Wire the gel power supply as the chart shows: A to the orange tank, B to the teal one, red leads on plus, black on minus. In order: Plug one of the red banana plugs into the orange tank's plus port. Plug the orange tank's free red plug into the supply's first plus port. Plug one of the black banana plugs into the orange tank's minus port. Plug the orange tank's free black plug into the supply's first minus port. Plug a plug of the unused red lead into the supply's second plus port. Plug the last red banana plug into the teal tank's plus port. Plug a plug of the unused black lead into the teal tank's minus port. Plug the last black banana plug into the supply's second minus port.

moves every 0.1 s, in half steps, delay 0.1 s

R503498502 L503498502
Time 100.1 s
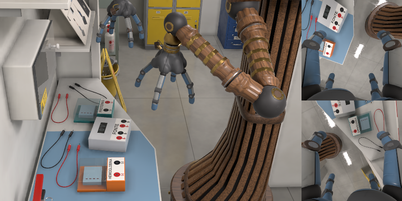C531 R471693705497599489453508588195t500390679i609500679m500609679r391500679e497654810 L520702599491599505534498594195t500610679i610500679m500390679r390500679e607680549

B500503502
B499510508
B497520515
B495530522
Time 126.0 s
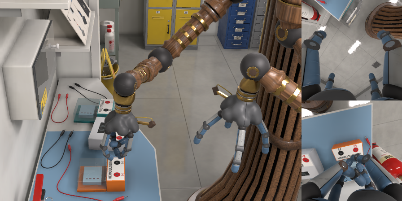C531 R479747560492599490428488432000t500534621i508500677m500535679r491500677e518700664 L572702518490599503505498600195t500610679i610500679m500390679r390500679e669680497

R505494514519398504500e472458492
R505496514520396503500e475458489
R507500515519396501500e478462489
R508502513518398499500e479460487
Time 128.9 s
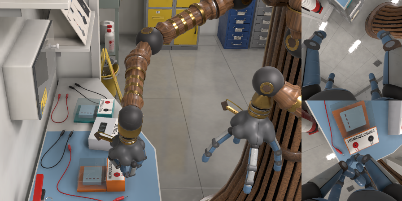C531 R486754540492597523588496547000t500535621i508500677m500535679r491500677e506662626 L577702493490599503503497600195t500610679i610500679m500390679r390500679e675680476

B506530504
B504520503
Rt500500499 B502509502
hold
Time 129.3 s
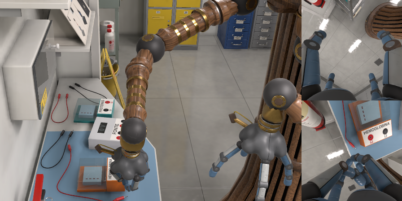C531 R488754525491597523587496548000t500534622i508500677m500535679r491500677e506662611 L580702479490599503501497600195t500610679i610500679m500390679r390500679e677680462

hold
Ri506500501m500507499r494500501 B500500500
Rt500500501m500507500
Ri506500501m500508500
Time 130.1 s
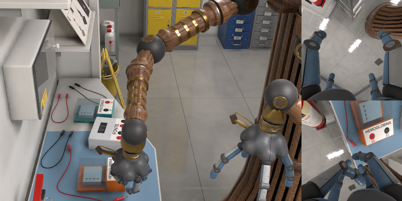C531 R489754524491597523587496549000t500534622i516500678m500544679r485500678e507662610 L580702479490599503501498600195t500610679i610500679m500390679r390500679e678680462

hold
hold
hold
R486506512t500500501
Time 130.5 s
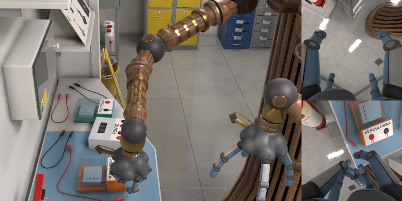C531 R488754525491597523587496549000t500535621i522500679m500545679r485500678e507662610 L580702479490599502501498600195t500610679i610500679m500390679r390500679e678680462

R469518522
R460538528500502500500
R461552526
R469558519
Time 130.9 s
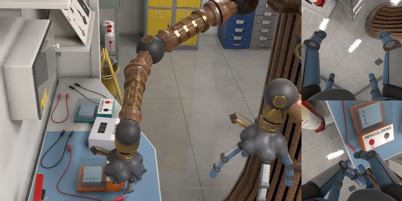C531 R483759528492597523588496548000t500535622i522500679m500545679r485500678e507665612 L580702479490599502501498600195t500610679i610500679m500390679r390500679e678680462

R482552514t500500499
R494542508
R499530504
R500522503
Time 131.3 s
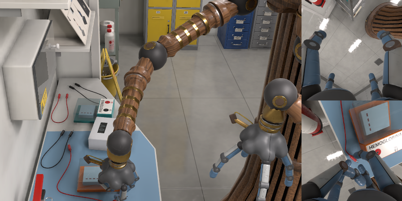C531 R478770531492597524588495548000t500535621i522500679m500545679r485500678e509670611 L580702479490599502501498600195t500610679i610500679m500390679r390500679e678680462

R500516503t500500501
R500512503
R503510502
R503506502
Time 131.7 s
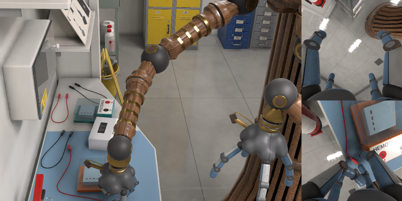C531 R477775531492597524588496548000t500535622i522500679m500545679r485500678e511673610 L580702479490599502501498600195t500610679i610500679m500390679r390500679e678680462

hold
R500500503t500500499m500500499
Rt500500498
Rt500500499
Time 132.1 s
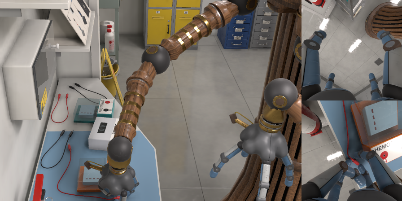C531 R477776531492597523588496548000t500535622i522500679m500545679r485500678e512673609 L580702479490599502501498600195t500610679i610500679m500390679r390500679e678680462

hold
Rt500500502i494500500m500499501r502500501
Rt500500501
Ri494500500m500498502
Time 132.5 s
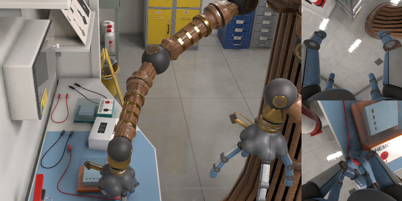C531 R477776531492597523588496548000t500535621i521500679m500545678r485500679e512673609 L580702479490599502501498600195t500610679i610500679m500390679r390500679e678680462

Ri494500499
hold
Rt500500499m499499500
Rm499499499
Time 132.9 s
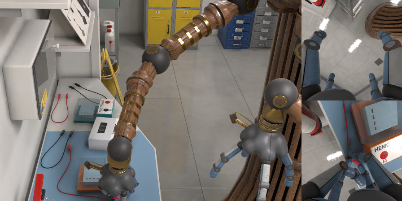C531 R478776531492597524588496548000t500535622i514500679m500544680r487500679e512673609 L580702479490599502501498600195t500610679i610500679m500390679r390500679e678680462

Ri497501500m499500498
Ri497501500m499501498
Rt500500501i498501500m500502498
Rr501501499
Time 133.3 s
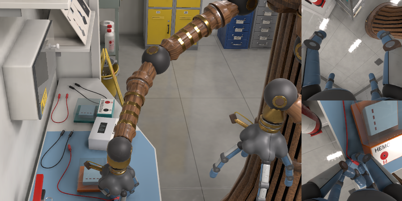C531 R477776531492597524588496548000t500535620i512500679m499545678r487500680e512673609 L580702479490599502501498600195t500610679i610500679m500390679r390500679e678680462

Ri500500499m501501501r502501499
Ri501500499m501499501r502501498
Ri494499496m500499502r511500494
Rt500500499i487499492m500498502r512500493
